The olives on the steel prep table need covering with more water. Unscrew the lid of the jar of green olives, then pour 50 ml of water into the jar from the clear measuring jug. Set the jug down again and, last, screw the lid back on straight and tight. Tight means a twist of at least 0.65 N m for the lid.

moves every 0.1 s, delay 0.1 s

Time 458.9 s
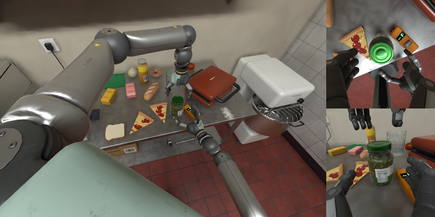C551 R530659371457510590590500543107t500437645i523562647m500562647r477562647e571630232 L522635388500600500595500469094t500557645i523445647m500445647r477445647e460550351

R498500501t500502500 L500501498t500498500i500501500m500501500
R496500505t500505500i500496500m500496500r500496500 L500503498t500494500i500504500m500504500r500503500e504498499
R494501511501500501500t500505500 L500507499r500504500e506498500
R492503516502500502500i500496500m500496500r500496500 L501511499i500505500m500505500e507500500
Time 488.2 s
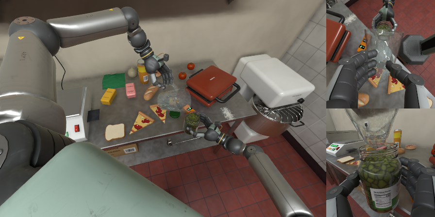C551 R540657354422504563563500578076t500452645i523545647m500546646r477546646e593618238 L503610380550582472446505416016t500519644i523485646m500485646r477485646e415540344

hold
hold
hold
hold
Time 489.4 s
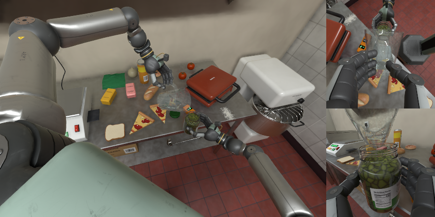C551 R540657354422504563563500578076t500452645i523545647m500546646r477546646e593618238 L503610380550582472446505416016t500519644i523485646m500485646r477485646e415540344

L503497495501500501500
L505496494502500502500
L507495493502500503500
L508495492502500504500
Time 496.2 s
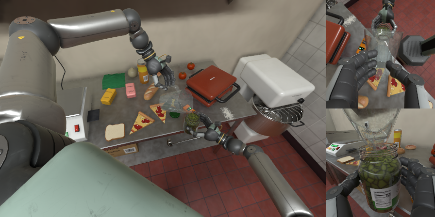C551 R540657354422504563563500578076t500452645i523545647m500546646r477546646e593618238 L505611378550582472446505416016t500519644i523485646m500485646r477485646e415540344

hold
hold
hold
hold
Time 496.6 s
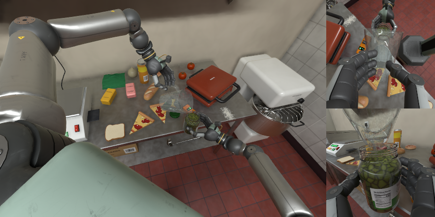C551 R540657354422504563563500578076t500452645i523545647m500546646r477546646e593618238 L505611378550582472446505416016t500519644i523485646m500485646r477485646e415540344

hold
hold
hold
hold
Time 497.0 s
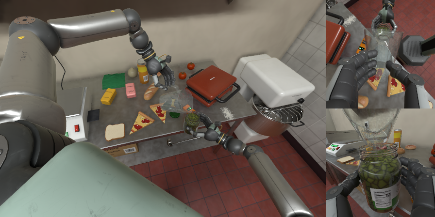C551 R540657354422504563563500578076t500452645i523545647m500546646r477546646e593618238 L505611378550582472446505416016t500519644i523485646m500485646r477485646e415540344

hold
hold
hold
hold
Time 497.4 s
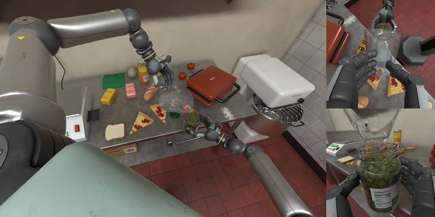C551 R540657354422504563563500578076t500452645i523545647m500546646r477546646e593618238 L505611378550582472446505416016t500519644i523485646m500485646r477485646e415540344

hold
hold
Li500517492r500517492
hold
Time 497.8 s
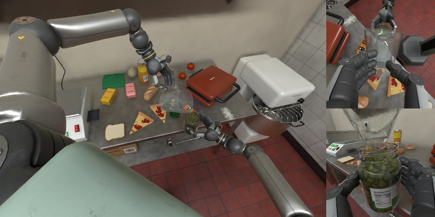C551 R540657354422504563563500578076t500452645i523545647m500546646r477546646e593618238 L505611378550582472446505416016t500519644i523485646m500485646r477485646e415540344

hold
hold
Lr500516493
hold
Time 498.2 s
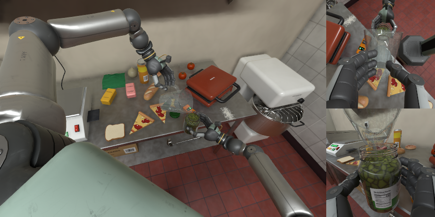C551 R540657354422504563563500578076t500452645i523545647m500546646r477546646e593618238 L505611378550582472446505416016t500519644i523485646m500485646r477486646e415540344

hold
hold
hold
hold
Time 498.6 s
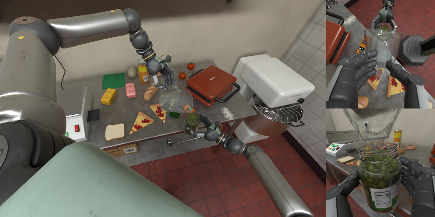C551 R540657354422504563563500578076t500452645i523545647m500546646r477546646e593618238 L505611378550582472446505416016t500519644i523485646m500485646r477486646e415540344

hold
hold
hold
hold
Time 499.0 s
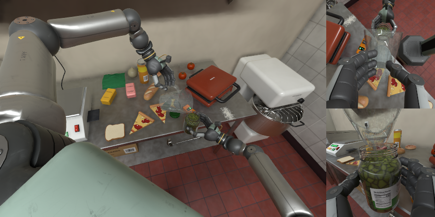C551 R540657354422504563563500578076t500452645i523545647m500546646r477546646e593618238 L505611378550582472446505416016t500519644i523485646m500485646r477486646e415540344

hold
L501497497500500501500
L502495496501500502500
L504493495503500503500
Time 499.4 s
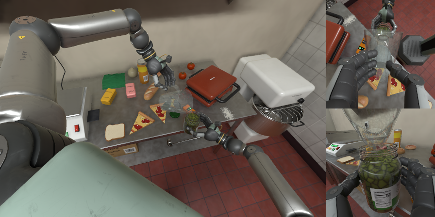C551 R540657354422504563563500578076t500452645i523545647m500546646r477546646e593618238 L506610378549583473446504416016t500519644i523485646m500485646r477486646e415540344

L505492494504500504500
L506492493504500505500
L507491493504500506500
L507491493504500506500
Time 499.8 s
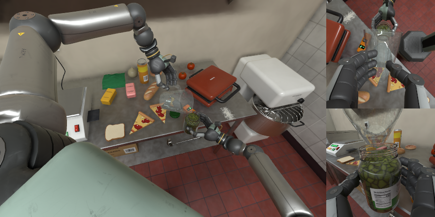C551 R540657354422504563563500578076t500452645i523545647m500546646r477546646e593618238 L508608376543588478445505416016t500519644i523485646m500485646r477486646e418537345

L507491493504500506500
L506492493504500505500e514489503
L506492493503500505500
L505492494503500505500
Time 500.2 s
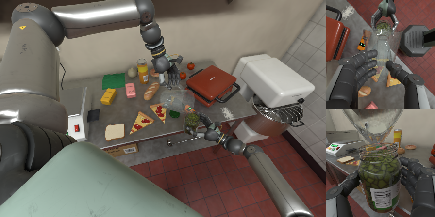C551 R540657354422504563563500578076t500452645i523545647m500546646r477546646e593618238 L510606374536592482445506417016t500519644i523485646m500485646r477486646e421534345

L505493494503500504500
L504493495502501503500
L503494496502500502500
L502496496501500501500
